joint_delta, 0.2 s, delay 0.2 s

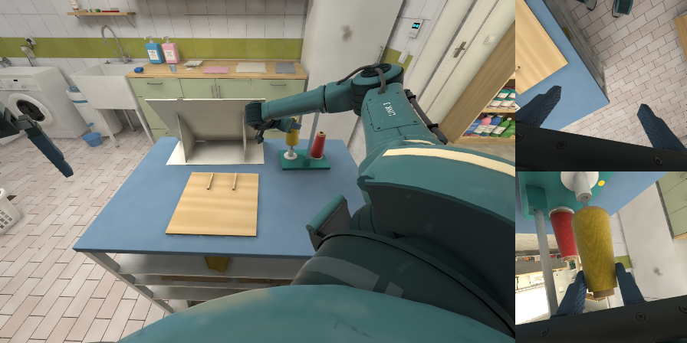R joints 106 63 -127 88 -138 100 -59, 460 -601 175, -4 -89 -45, 100 -5 0, 40. L joints 116 22 -94 86 -66 98 -116, 460 69 318, 0 0 -100, 0 100 0, 110. Torso joints 434. Base. Head -44 42. Camera 90 -58 509, 54 -52 -67, -69 -72 0

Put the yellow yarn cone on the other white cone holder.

R484493497493498495511461 B500500500
